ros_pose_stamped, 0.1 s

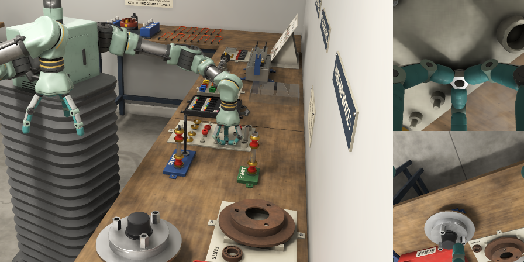R 383 -369 284, 0 0 -100, 55 84 0, 142, tips 0 -82 147, 71 41 147, -71 41 147. L 577 305 3, 0 0 -100, 100 -1 0, 14, tips 0 15 132, 12 -7 133, -13 -7 132. Base. Camera 1246 -1190 776, -43 81 -40, 87 49 3
right_pose: {position: {x: 0.3827, y: -0.3687, z: 0.2837}, orientation: {x: 0.284, y: 0.959, z: 0.000, w: 0.002}}
right_gripper: {position: 0.1421}
right_thumb: {thumb_x: 0.0000, thumb_y: -0.0818, thumb_z: 0.1467}
right_index: {index_x: 0.0707, index_y: 0.0408, index_z: 0.1467}
right_middle: {middle_x: -0.0707, middle_y: 0.0408, middle_z: 0.1467}
left_pose: {position: {x: 0.5770, y: 0.3048, z: 0.0027}, orientation: {x: -0.710, y: -0.705, z: -0.002, w: 0.000}}
left_gripper: {position: 0.0136}
left_thumb: {thumb_x: 0.0000, thumb_y: 0.0154, thumb_z: 0.1316}
left_index: {index_x: 0.0123, index_y: -0.0072, index_z: 0.1328}
left_middle: {middle_x: -0.0129, middle_y: -0.0071, middle_z: 0.1325}
base: {forward: 0.0000, left: 0.0000, turn_left: 0.000}

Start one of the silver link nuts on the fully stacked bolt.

right_pose: {position: {x: 0.3826, y: -0.3688, z: 0.2838}, orientation: {x: 0.284, y: 0.959, z: 0.000, w: 0.002}}
left_pose: {position: {x: 0.5771, y: 0.3026, z: 0.0264}, orientation: {x: -0.681, y: -0.732, z: -0.001, w: 0.001}}
left_gripper: {position: 0.0000}
left_thumb: {thumb_x: 0.0000, thumb_y: 0.0076, thumb_z: 0.1275}
left_index: {index_x: -0.0005, index_y: -0.0001, index_z: 0.1232}
left_middle: {middle_x: 0.0000, middle_y: -0.0002, middle_z: 0.1229}
